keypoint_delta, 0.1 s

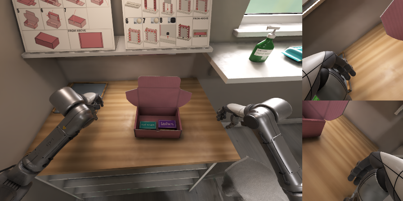R 370 551 396, 0 100 0, -31 0 95, 36, tips 14 25 134, 25 77 135, 7 77 135, -11 77 132. L -265 504 432, 1 100 8, 4 8 -100, 64, tips 12 -10 134, 25 -91 136, 7 -91 136, -11 -92 131. Base. Head 2 45. Camera 1372, 0 71 71, 100 0 0

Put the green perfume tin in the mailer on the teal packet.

R500500500502500495499500504t500500500i500501500m500500500r500500500 L438504524503499491492501499t500500500i500500500m500499500r500500500 B500500500
